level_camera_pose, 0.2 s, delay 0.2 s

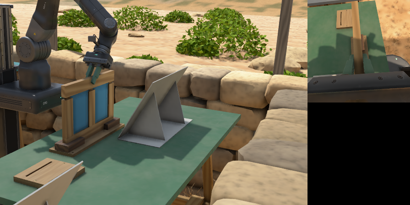R -242 367 1603, -26 78 -58, -91 0 41, 20. Base. Camera 615, 1 27 96, 100 -4 0
R440592651474578442409500541020 B500500500

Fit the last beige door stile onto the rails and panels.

R439594651474577442409500541000
